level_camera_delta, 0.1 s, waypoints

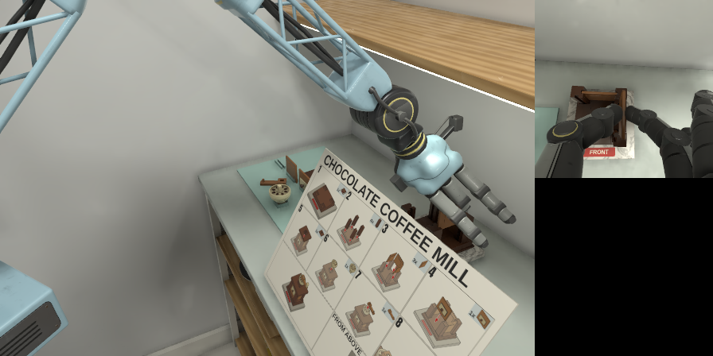R 323 494 667, 57 81 15, 34 -8 -94, 0, tips 0 -13 175, 30 102 174, 0 10 178, -30 97 176. Base. Camera 1438, -4 52 85, 100 8 0

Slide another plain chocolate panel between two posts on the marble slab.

R500520500501500499500t500510496i500506496m500484493r500500500 B499500500
